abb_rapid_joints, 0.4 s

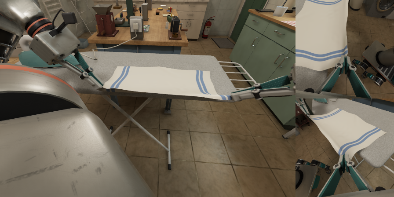R joints 99 10 -54 81 -112 100 -67, 605 104 962, -18 70 -69, 97 24 0, 2. L joints -33 54 101 139 -94 124 -69, 303 429 963, 35 -47 -81, -80 -60 0, 2. Torso joints 140. Camera 213 63 1219, 46 55 -69, 77 -64 0
T_ROB_R: MoveAbsJ [98.8,9.9,-54.4,80.8,-111.8,100.4,-67.1], vmax, fine, tool0;
T_ROB_R: g_MoveTo 1.6;
T_ROB_L: MoveAbsJ [-33.2,54.2,101.4,139.1,-94.4,124.4,-69.1], vmax, fine, tool0;
T_ROB_L: g_MoveTo 1.7;
Set_torso [139.6];

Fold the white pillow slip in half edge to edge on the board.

T_ROB_R: MoveAbsJ [101.6,6.3,-52.8,76.3,-113.4,97.9,-61.4], vmax, fine, tool0;
T_ROB_R: g_MoveTo 0.4;
T_ROB_L: MoveAbsJ [-34.5,61.0,105.1,132.4,-96.3,126.8,-66.4], vmax, fine, tool0;
T_ROB_L: g_MoveTo 2.2;
